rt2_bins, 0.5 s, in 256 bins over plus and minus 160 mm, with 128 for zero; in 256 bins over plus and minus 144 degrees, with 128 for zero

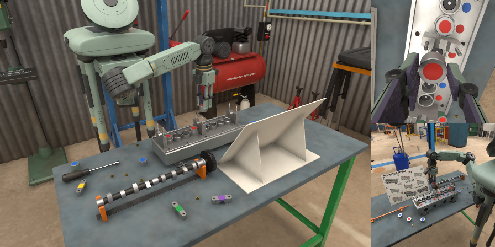R 554 233 223, 1 -1 -100, -98 -21 -1, 33. Base. Camera 1382 -326 652, -77 43 -47, 50 86 -3

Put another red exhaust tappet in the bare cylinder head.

0 121 138 82 128 128 129 192 128 128 128
